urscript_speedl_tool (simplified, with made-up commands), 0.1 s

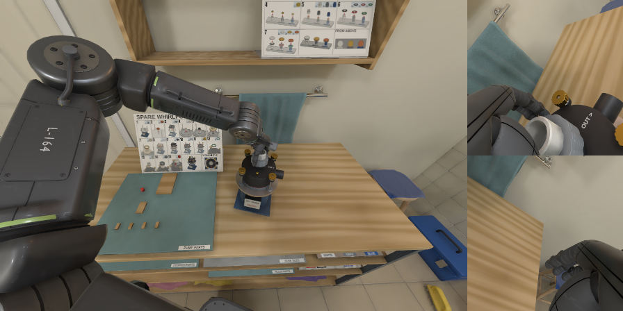R 478 233 146, 0 100 0, 31 0 95, 81, tips 13 -10 103, 18 89 104, 3 90 105, -11 90 102, -24 88 86. L 90 362 395, 0 100 -2, -57 -1 -82, 62, tips 13 -2 105, 19 -76 105, 6 -77 105, -8 -34 55, -18 -33 49. Base. Head 18 42. Camera 616, 0 67 74, 100 0 0

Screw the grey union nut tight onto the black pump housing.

right: speedl(in_tool([0.000, 0.000, 0.000, 0.00, 0.00, 0.00]), a=5)
right: rq_move(0)
right: set_thumb([0.000, 0.000, 0.000])
right: set_index([0.000, 0.000, 0.000])
right: set_middle([0.000, 0.000, 0.000])
right: set_ring([0.000, 0.000, 0.000])
right: set_little([0.000, 0.000, 0.000])
left: speedl(in_tool([-0.003, -0.002, 0.000, 0.03, -0.03, -0.29]), a=5)
left: rq_move(61)
left: set_thumb([0.000, 0.000, 0.000])
left: set_index([0.000, 0.000, 0.000])
left: set_middle([0.000, 0.000, 0.000])
left: set_ring([0.000, 0.000, 0.000])
left: set_little([0.000, 0.000, 0.000])
set_base([0.000, 0.000, 0.00])
set_head([0.00, 0.00])
